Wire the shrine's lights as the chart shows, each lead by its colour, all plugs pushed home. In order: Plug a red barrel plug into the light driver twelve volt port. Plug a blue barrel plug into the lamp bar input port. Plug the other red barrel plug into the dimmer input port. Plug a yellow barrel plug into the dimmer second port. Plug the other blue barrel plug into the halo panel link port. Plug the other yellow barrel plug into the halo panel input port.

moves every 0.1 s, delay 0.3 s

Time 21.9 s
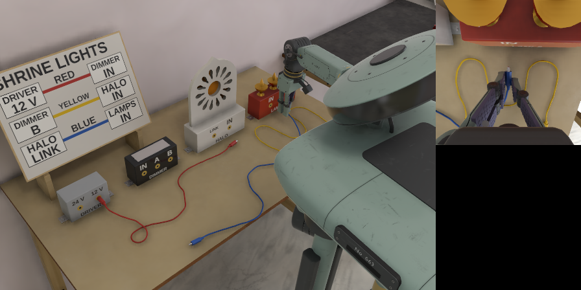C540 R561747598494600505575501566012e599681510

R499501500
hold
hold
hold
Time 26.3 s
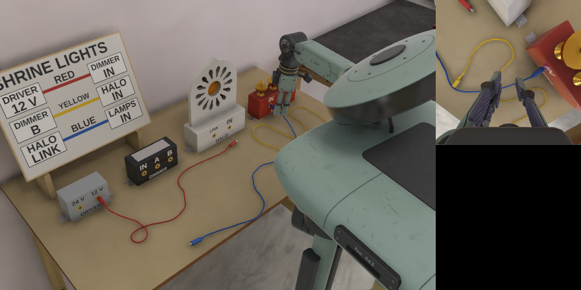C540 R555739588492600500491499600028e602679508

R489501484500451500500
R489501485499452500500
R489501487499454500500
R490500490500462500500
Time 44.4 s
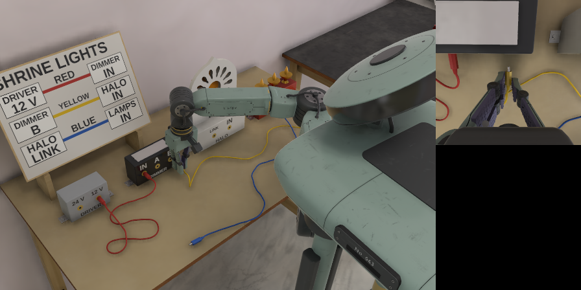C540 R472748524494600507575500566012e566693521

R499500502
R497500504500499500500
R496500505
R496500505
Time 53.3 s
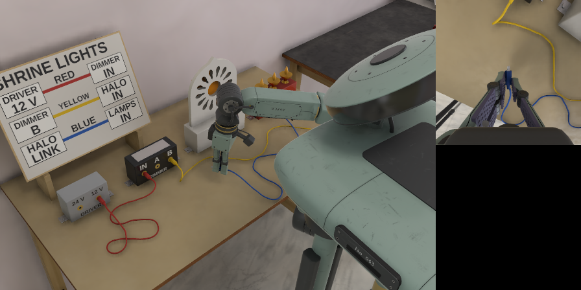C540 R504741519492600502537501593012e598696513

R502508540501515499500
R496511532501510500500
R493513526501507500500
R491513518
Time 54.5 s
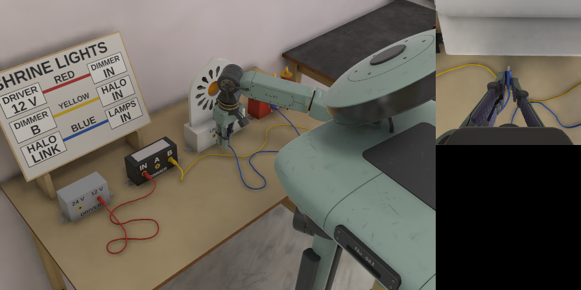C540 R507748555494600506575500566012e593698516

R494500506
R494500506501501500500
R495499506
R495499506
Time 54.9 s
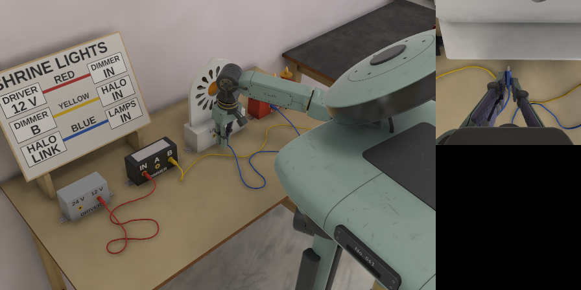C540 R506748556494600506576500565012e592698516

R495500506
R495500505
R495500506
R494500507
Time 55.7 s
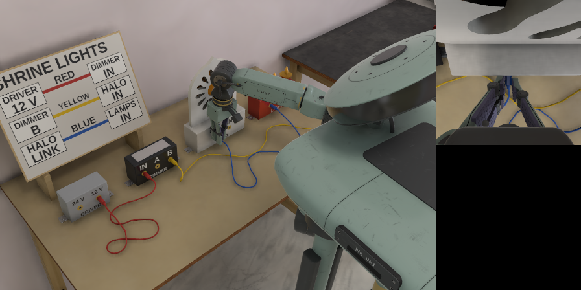C540 R502748560495600506576500565012e586697518

hold
hold
R499500501500500501516
hold
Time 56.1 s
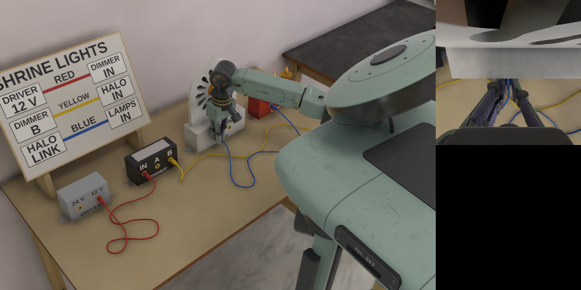C540 R502748560495600507576500565012e586697518

hold
R500500500
hold
hold
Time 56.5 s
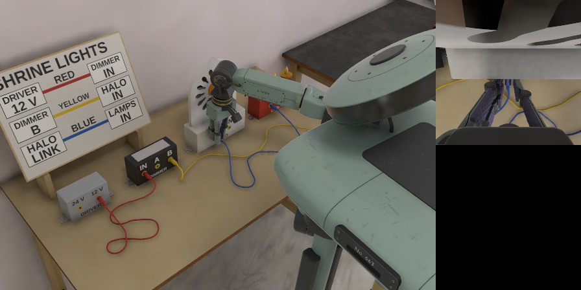C540 R502748561494600507576500565023e586697518

R502491497
R505482495500501500500
R513477496500506500500e510492496
R522479499500512500500
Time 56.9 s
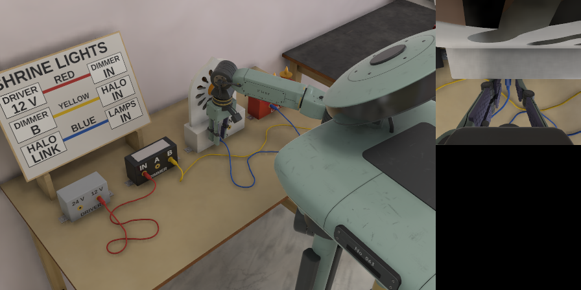C540 R502748561494600507576500565028e586697518

R536486505500523500500
R548495511500533500500
R559501516499541500500
R564502518499545499500
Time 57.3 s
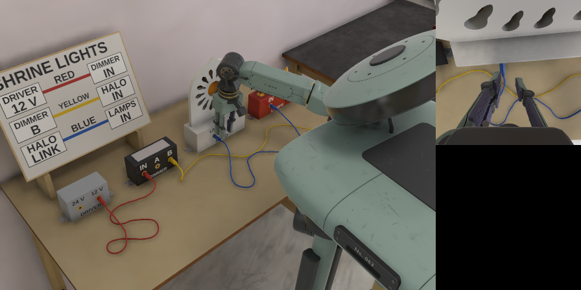C540 R508739559494600508583500556028e590694516

R568501519499548499500
R568501519500548500500
R566501519500547500500
R568501519500548499500e521501485
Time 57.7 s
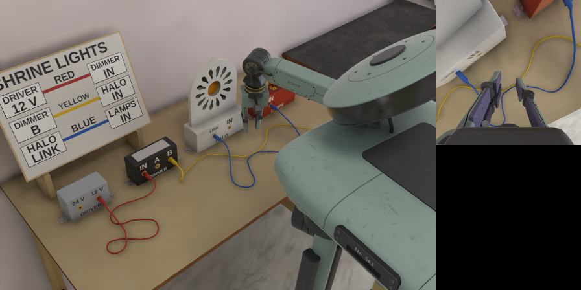C540 R533739566500600509600500500028e604692510

R567501518500548499500e517500487
R566501518500547500500e514500489
R564501518500546500500
R560501516500543499500
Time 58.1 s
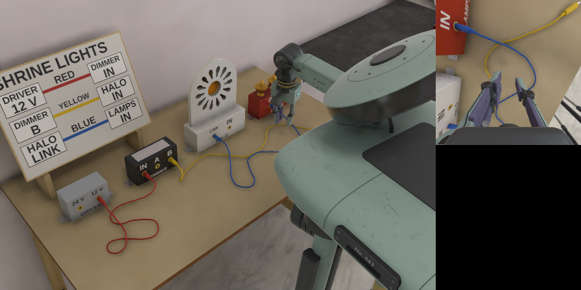C540 R560739573505600507578500438028e615692503

R556503515500538499500
R546505512500529499500
R539509511500520499500
R532511509501512499500
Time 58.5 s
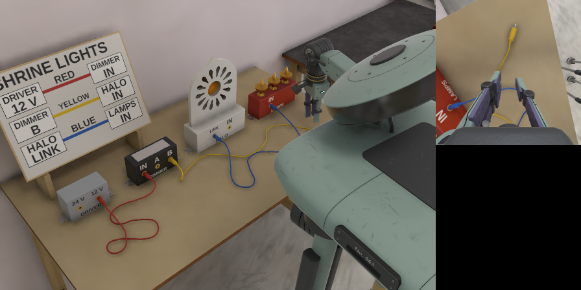C540 R586740580508600502526500403028e619692499

R523511506501506500500
R515509503
R507506502
hold
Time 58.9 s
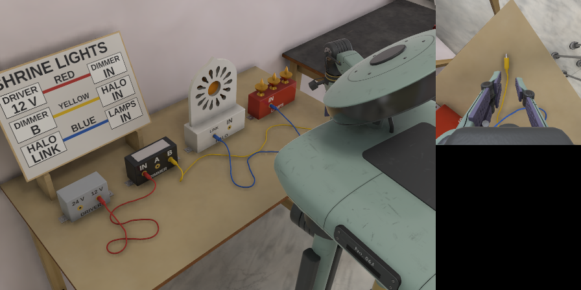C540 R601743584509600500499500400028e620693498

hold
hold
R501506500
R502513501500498500500
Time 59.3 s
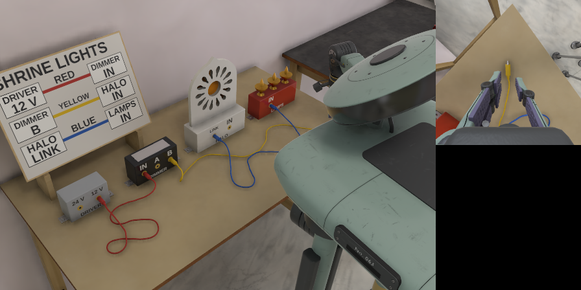C540 R604745585508600500498500400028e621694498

R502517501
R502516500500498500500
R502515500
R502514500
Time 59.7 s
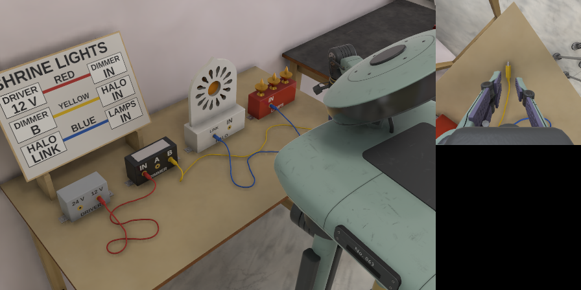C540 R605749585508600500500500400028e621695498

R501511500
R501508500
R500505500
R500502500
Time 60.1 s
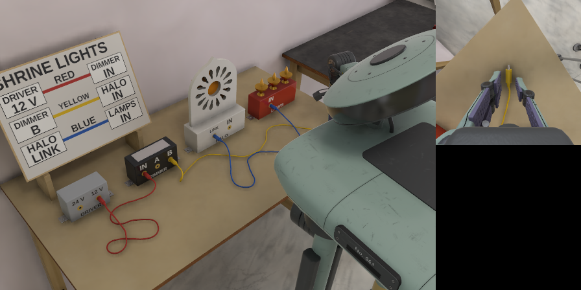C540 R605755585508600500501500400028e621698498

hold
R500500500500500500472
hold
hold
hold
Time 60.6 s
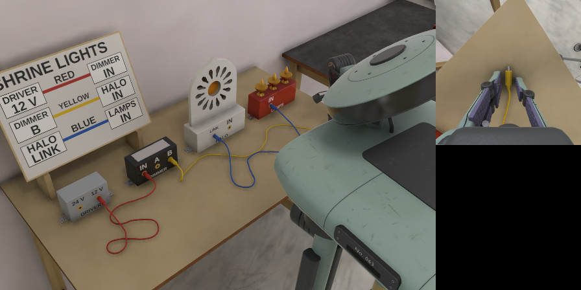C540 R605756585508600500501500400028e622699497

hold
hold
hold
hold
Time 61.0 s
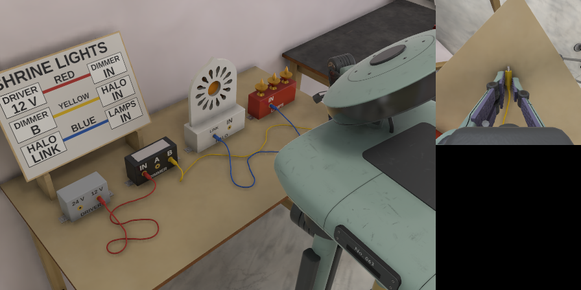C540 R605756585508600500501500400013e622699497

hold
hold
R500491500
R499480500500499500500
R494467498500495500500
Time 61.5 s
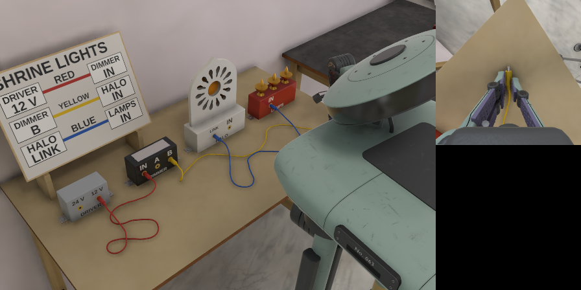C540 R605756585508600500501500400012e622699497

R486464495500488499500
R470472490500475500500
R456485486499463500500
R446495483499456500500
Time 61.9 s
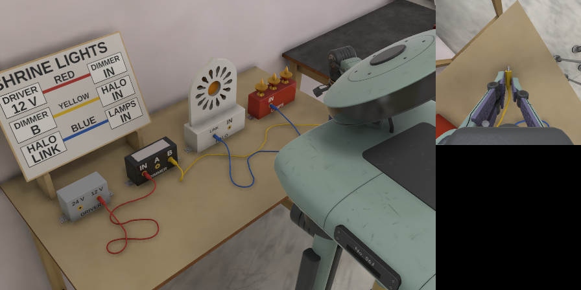C540 R604747585508600501506500400012e621696497

R443498482499454500500e499504501
R441500481499452501500
R441500481499452501500
R441500481499452501500
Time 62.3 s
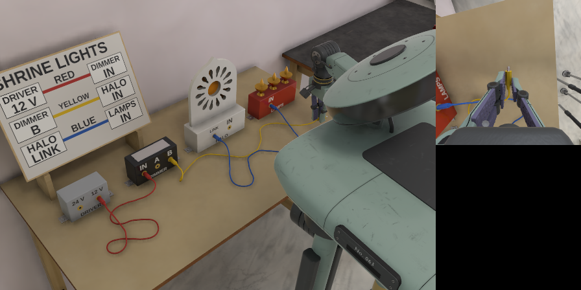C540 R586741579508600505555500416012e622692496

R441500481500452501500
R443500482500452501500
R442500481499452500500
R446500483499456500500
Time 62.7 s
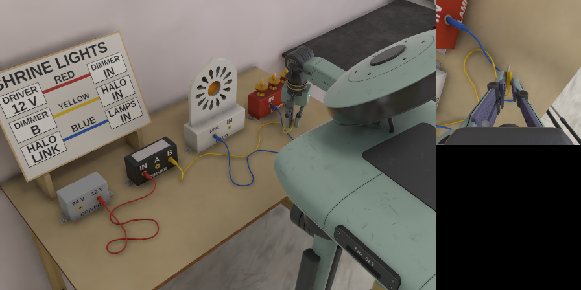C540 R562741571503600508595499469012e620693499

R449501485500459501500
R457504491500466501500
R463507496500474500500
R470511503500483500500
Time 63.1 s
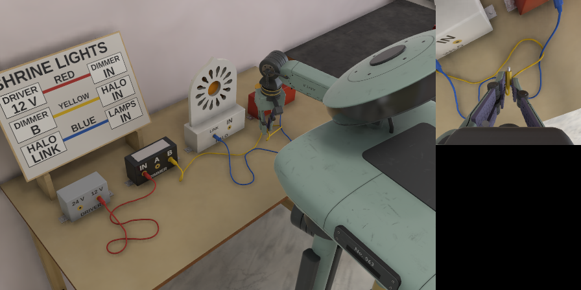C540 R539741564498600508594499534012e612694505

R475513508500489501500
R483513510500494501500
R490510509
R495506505
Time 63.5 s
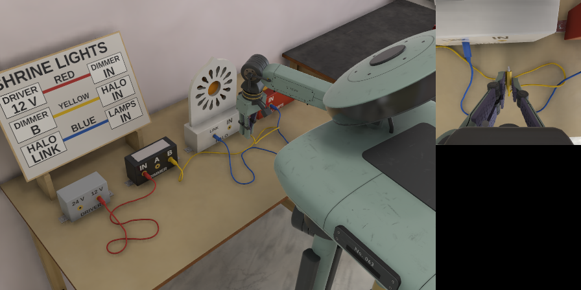C540 R524745563495600506577500563012e604696510

hold
hold
hold
hold
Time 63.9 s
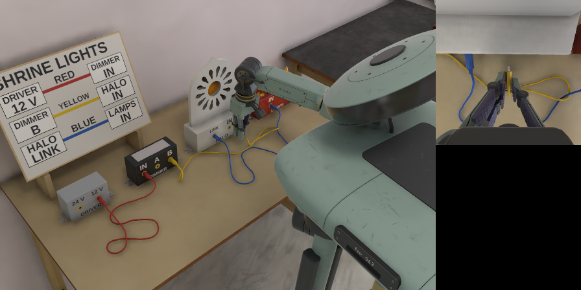C540 R520748566494600506575500566012e599698513

hold
R497499503
R495499506500499500500
R494500507
R494500507
R494500506
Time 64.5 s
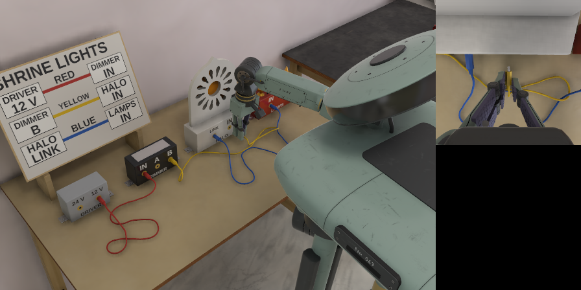C540 R520748566494600506575500566012e598698513

R494500506
R495500506
R495500506
R495500506
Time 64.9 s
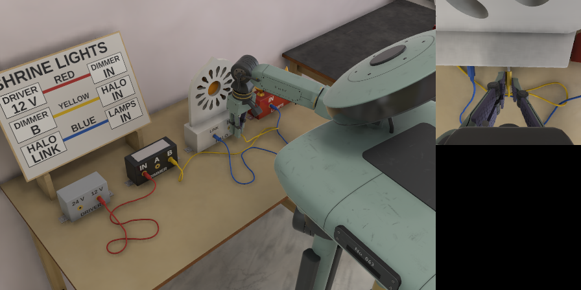C540 R517748569494600506574500567012e595698515

R495500507
R494500508
R493500508
R497500504
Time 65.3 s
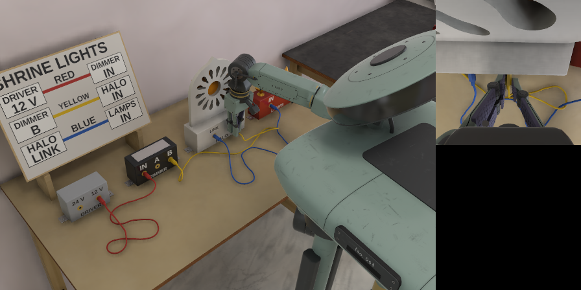C540 R516748571495600505574500567012e592697516

R500500501
hold
hold
R500500501500500500516
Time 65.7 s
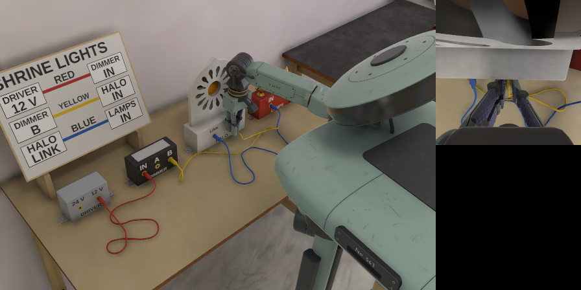C540 R515748572495600505574500567012e590697517

hold
hold
hold
hold
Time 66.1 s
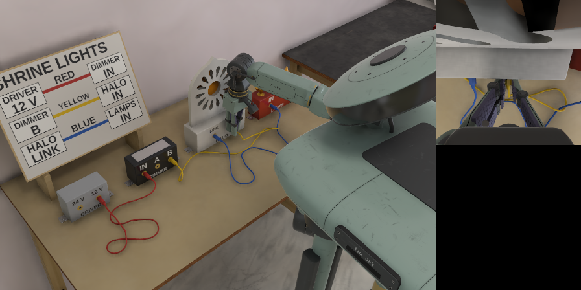C540 R515748572495600506574500567013e591697516

hold
hold
hold
R502492498
